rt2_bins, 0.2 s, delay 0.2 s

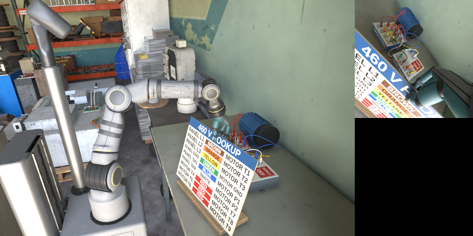R 493 58 287, -32 -7 -94, 92 21 -33, 0, tips 12 33 104, 18 42 105, 1 43 105. Base. Camera 178 -737 764, 18 89 -41, 97 -22 -6

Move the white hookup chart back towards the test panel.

0 128 128 128 128 128 128 255 128 128 128 128 128 128 128 127 128 128 128 128
